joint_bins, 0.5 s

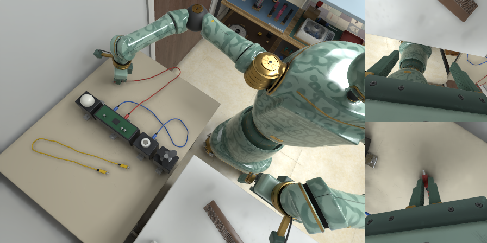R joints 103 110 -93 83 108 -83 53, 316 -749 16, 14 -23 -96, -81 -58 1, 10. L joints 126 -16 -74 47 164 -148 123, 503 -111 242, -14 -1 -99, -12 -99 2, 110. Torso joints 170. Base. Camera 648 -339 775, -37 -9 -92, -48 87 11

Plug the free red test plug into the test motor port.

125 131 148 134 138 106 128 0 128 128 128 128 128 128 128 255 128 128 128 128
